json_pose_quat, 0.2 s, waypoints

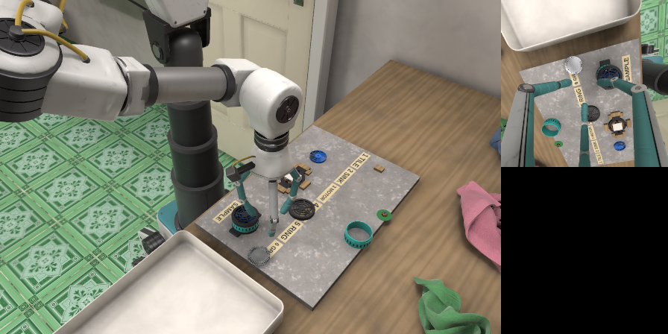R 436 -112 84, 0 0 -100, -80 60 0, 59, tips 0 -36 200, 31 18 200, -31 18 200. Base. Camera 853 -524 782, -55 48 -69, 66 75 -1
{"arm": {"position": [0.436, -0.112, 0.084], "rotation": [0.002, -0.449, 0.893, 0.001], "gripper": 0.059, "thumb": [0.000, -0.036, 0.200], "index": [0.031, 0.018, 0.200], "middle": [-0.031, 0.018, 0.200]}, "base": [0.000, 0.000, 0.000]}

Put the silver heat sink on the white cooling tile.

{"arm": {"position": [0.459, -0.157, 0.066], "rotation": [0.002, -0.449, 0.894, -0.001], "gripper": 0.060, "middle": [-0.031, 0.019, 0.200]}}
